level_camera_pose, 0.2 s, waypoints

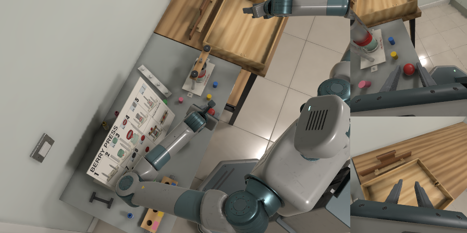R 349 1262 1012, -28 77 57, 90 0 44, 42. L 166 1414 562, 35 80 50, 82 0 -57, 54. Base. Camera 1434, 0 93 36, 100 0 0
R587815503472577557590500544042 L542854390535580550582500443054 B500500500

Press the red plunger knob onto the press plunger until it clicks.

L542854390535580550582500443000
